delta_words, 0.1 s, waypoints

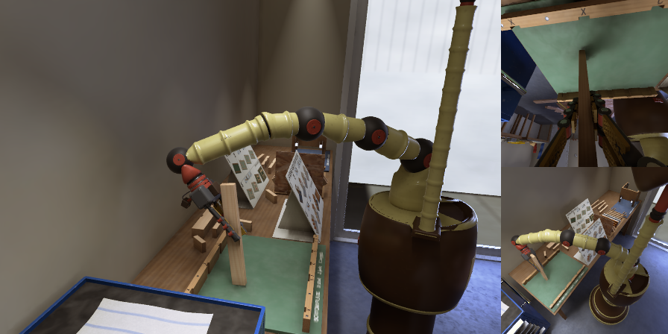R -33 519 981, 62 75 -22, 30 3 95, 18. Base. Camera 1506, 1 30 95, 100 -2 0

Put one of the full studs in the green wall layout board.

R right 13 down 1 near 8 tipaway 3 tipleft 4 close 10
